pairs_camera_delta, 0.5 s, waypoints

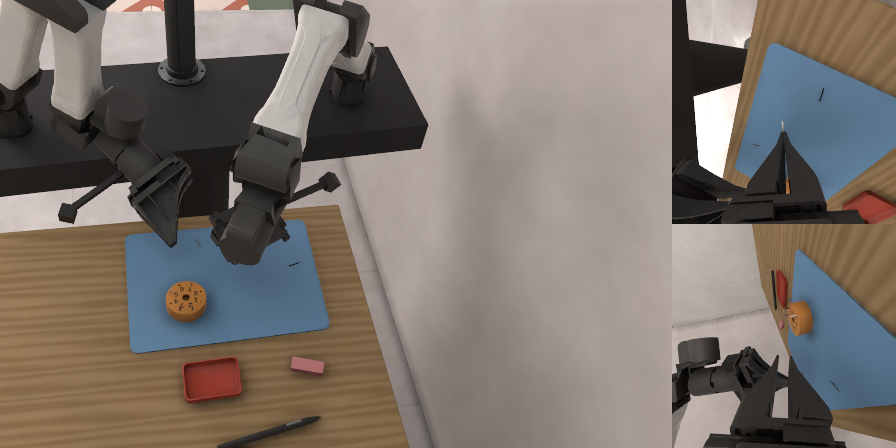R -255 22 1059, 69 72 -11, -15 29 95, 14. L -121 23 1101, -35 45 82, 59 79 -18, 1. Camera 1732, 14 -63 -77

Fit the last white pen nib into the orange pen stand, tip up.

R: position x=+76 y=-6 z=+9 rotation rx=+0.0 ry=+0.2 rz=+0.2 grip=-1 | L: position x=-5 y=+17 z=-17 rotation rx=+9.4 ry=-13.2 rz=-11.8 grip=-1
